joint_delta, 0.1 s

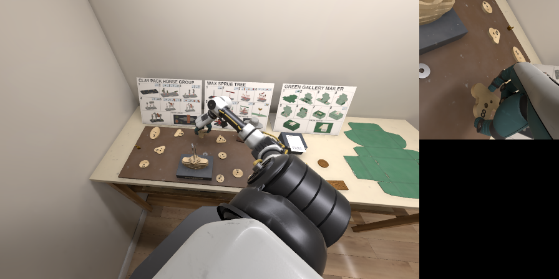R joints 14 45 87 72 -77 -64, 470 -430 88, 13 -10 -99, 53 85 -1, 30, tips 15 17 124, 15 80 125, 6 44 65, -9 41 57, -21 41 52. Torso joints 446. Base. Head -45 50. Camera 46 -60 694, 45 -45 -77, -71 -71 0

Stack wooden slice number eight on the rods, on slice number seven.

R468505565441549640485t501511498i501488499m500501498r499501499l500501499 B500500500 E500500
